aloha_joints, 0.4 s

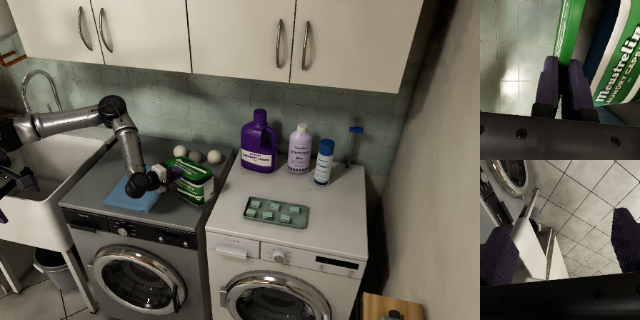R joints 123 -2 -101 57 -56 94 36, 554 76 425, 3 7 -100, 38 -92 -6, 94. L joints 100 65 -125 98 -157 106 34, 503 609 167, 10 97 -21, 0 -21 -98, 9. Torso joints 405. Base. Camera 1371 -78 1006, -51 63 -59, 77 63 0
[1.749, 1.141, -2.187, 1.711, -2.734, 1.854, 0.586, 0.09, 2.142, -0.027, -1.755, 0.993, -0.974, 1.647, 0.625, 1.00, 0.405, 0.000, 0.000, 0.000]

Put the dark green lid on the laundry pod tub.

[1.744, 1.152, -2.183, 1.698, -2.729, 1.824, 0.580, 0.00, 2.142, -0.027, -1.755, 0.993, -0.974, 1.648, 0.625, 1.00, 0.405, 0.000, 0.000, 0.000]
